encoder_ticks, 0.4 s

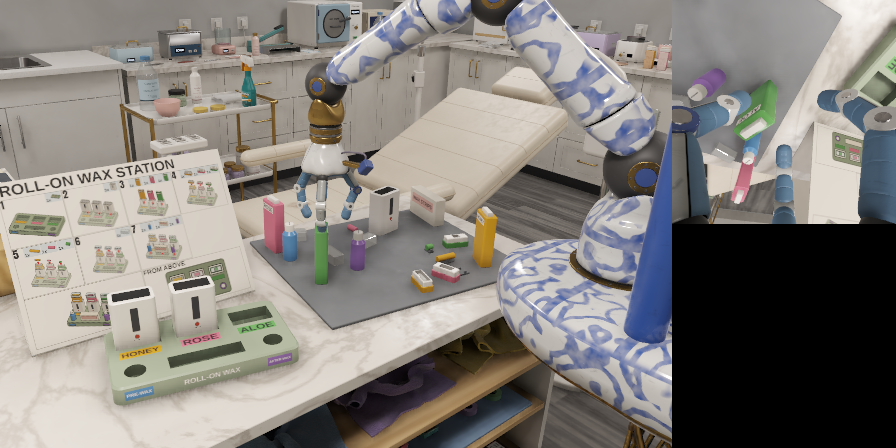R joints -32 39 -3 87 3 54 -49, 513 260 174, -1 1 -100, 22 97 1, 69, tips 0 -42 146, 37 22 147, -37 21 147. Torso joints 584. Base. Camera -364 891 622, 73 -55 -39, -60 -80 1
1686,2488,2015,3039,2080,2667,1489,69,0,-42,146,37,22,147,-37,21,147,584,0,0,2048

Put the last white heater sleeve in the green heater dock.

1687,2488,2015,3039,2080,2667,1488,69,0,-42,146,37,21,147,-36,21,147,584,1,-8,2048
